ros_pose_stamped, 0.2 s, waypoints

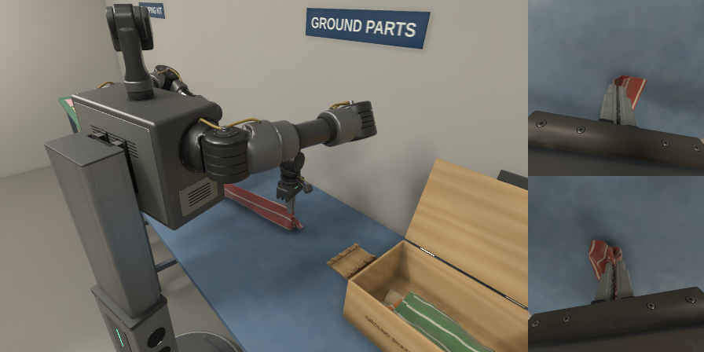R 446 -182 109, 5 0 -100, -100 -1 -5, 4. L 445 212 110, 5 0 -100, 100 0 5, 2. Base. Camera -370 -711 803, 68 54 -49, 62 -79 -1
right_pose: {position: {x: 0.4455, y: -0.1823, z: 0.1095}, orientation: {x: -0.709, y: 0.705, z: -0.018, w: 0.016}}
right_gripper: {position: 0.0043}
left_pose: {position: {x: 0.4449, y: 0.2119, z: 0.1103}, orientation: {x: 0.706, y: 0.708, z: 0.016, w: 0.017}}
left_gripper: {position: 0.0021}
base: {forward: 0.0000, left: 0.0000, turn_left: 0.000}

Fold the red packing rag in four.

right_pose: {position: {x: 0.4236, y: -0.1832, z: 0.0912}, orientation: {x: -0.708, y: 0.704, z: -0.035, w: 0.030}}
right_gripper: {position: 0.0064}
left_pose: {position: {x: 0.4227, y: 0.2123, z: 0.0919}, orientation: {x: 0.705, y: 0.707, z: 0.034, w: 0.034}}
left_gripper: {position: 0.0000}
base: {forward: -0.0002, left: 0.0000, turn_left: 0.000}
